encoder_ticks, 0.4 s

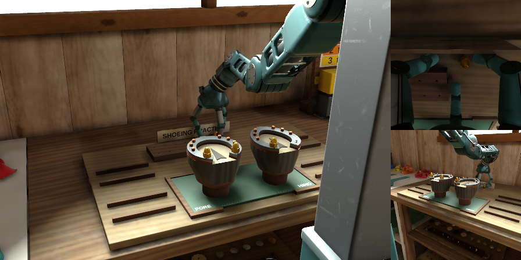R joints 5 47 43 39 -78 105, 641 16 915, 0 1 -100, -42 -91 0, 66, tips 0 -41 153, 36 21 153, -36 21 152. Torso joints 754. Base. Camera -493 412 1417, 89 -26 -38, -28 -96 0
2109,2580,2541,2488,1160,3245,66,0,-41,153,36,21,153,-36,21,152,754,0,0,2048

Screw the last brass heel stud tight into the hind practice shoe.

2109,2586,2507,2492,1183,3226,66,0,-41,152,36,21,153,-36,21,152,754,0,0,2048
